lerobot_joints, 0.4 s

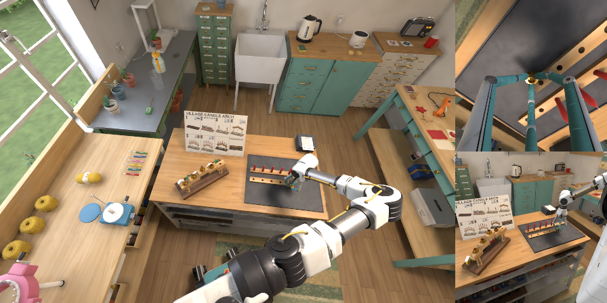R joints 46 94 -83 106 81 -54 30, 337 -601 41, 0 0 -100, 97 -25 0, 15, tips 0 -13 199, 12 7 200, -12 8 199. Torso joints 477. Base. Camera 51 -28 1174, 51 -23 -83, -40 -91 0
{"j1.pos": 46.1, "j2.pos": 93.5, "j3.pos": -82.9, "j4.pos": 106.5, "j5.pos": 81.0, "j6.pos": -53.6, "j7.pos": 30.2, "grip.pos": 8, "thumb_x.pos": 0.0, "thumb_y.pos": -13.1, "thumb_z.pos": 199.3, "index_x.pos": 12.2, "index_y.pos": 7.0, "index_z.pos": 199.5, "middle_x.pos": -11.7, "middle_y.pos": 7.5, "middle_z.pos": 198.5, "t1.pos": 476.8, "forward.pos": 0.0, "left.pos": 0.0, "turn_left.pos": 0.0}

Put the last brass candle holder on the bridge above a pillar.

{"j1.pos": 46.8, "j2.pos": 94.8, "j3.pos": -81.9, "j4.pos": 107.9, "j5.pos": 81.7, "j6.pos": -55.3, "j7.pos": 30.0, "grip.pos": 0, "thumb_x.pos": 0.0, "thumb_y.pos": -8.0, "thumb_z.pos": 197.8, "index_x.pos": 4.4, "index_y.pos": 1.0, "index_z.pos": 195.6, "middle_x.pos": -6.0, "middle_y.pos": 5.3, "middle_z.pos": 196.5, "t1.pos": 476.8, "forward.pos": 0.1, "left.pos": 0.1, "turn_left.pos": 0.0}
